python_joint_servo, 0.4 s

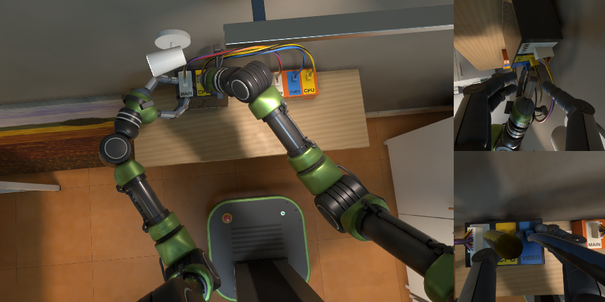R joints -33 19 85 24 -64 108, 597 124 1004, 44 0 -90, 4 -100 2, 19, tips 0 -18 145, 12 17 146, -12 18 146. L joints 28 -6 105 71 -54 163, 542 232 1051, 43 -75 -50, 90 30 33, 40, tips 0 29 146, 12 -28 146, -12 -28 146. Torso joints 762. Base. Camera 253 127 1952, 13 -1 -99, -9 -100 0
right.servo_j([-0.576, 0.333, 1.476, 0.422, -1.122, 1.890])
right.gripper.move(0.019)
right.move_thumb(0.000, -0.018, 0.145)
right.move_index(0.012, 0.017, 0.146)
right.move_middle(-0.012, 0.018, 0.146)
left.servo_j([0.485, -0.113, 1.832, 1.244, -0.941, 2.840])
left.gripper.move(0.040)
left.move_thumb(0.000, 0.029, 0.146)
left.move_index(0.012, -0.028, 0.146)
left.move_middle(-0.012, -0.028, 0.146)
torso.move(0.762)
base.move(0.000, 0.000, 0.000)

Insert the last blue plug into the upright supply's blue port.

right.servo_j([-0.631, 0.227, 1.633, 0.375, -1.149, 1.966])
right.move_thumb(0.000, -0.019, 0.145)
left.servo_j([0.590, -0.138, 1.875, 1.270, -1.045, 2.822])
